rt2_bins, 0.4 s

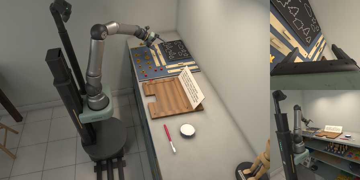R 575 253 138, 78 -20 -59, 50 -38 78, 110. Base. Camera 236 -1039 1010, 6 70 -71, 98 -16 -8

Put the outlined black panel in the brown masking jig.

0 133 152 121 98 103 170 0 128 128 128
